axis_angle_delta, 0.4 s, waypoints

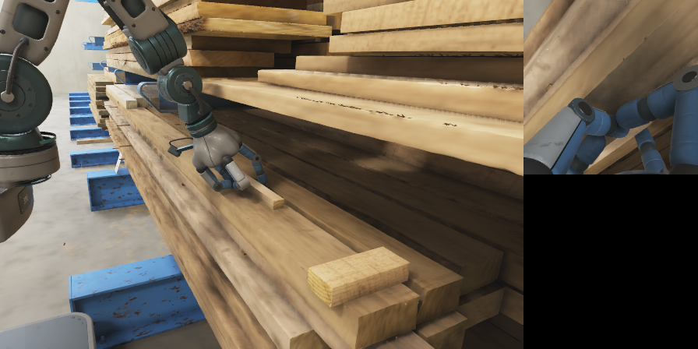R 581 -82 659, 47 0 -88, 88 0 47, 25, tips 0 15 139, 20 0 125, 0 59 164, -20 0 125. Camera 277 -786 938, 43 85 -30, 89 -45 2

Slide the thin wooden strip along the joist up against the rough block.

position: 0.0 0.0 0.0; gripper: 0.2; thumb: 0.0 -0.4 0.5; index: 0.0 0.0 0.0; middle: 0.0 -2.7 -0.2; ring: 0.0 0.0 0.0
